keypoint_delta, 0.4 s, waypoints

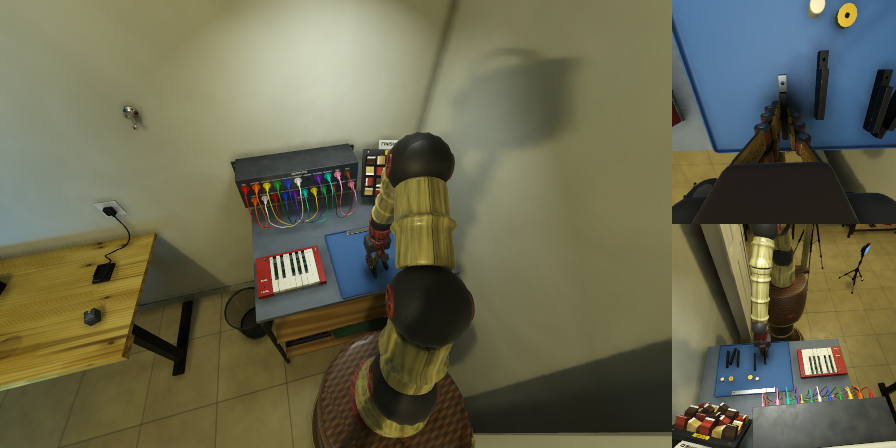R 154 909 549, 0 100 -1, 97 0 25, 10. Base. Camera 964, 0 77 64, 100 0 0

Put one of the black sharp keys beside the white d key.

R422462496505501502496501500 B500500500
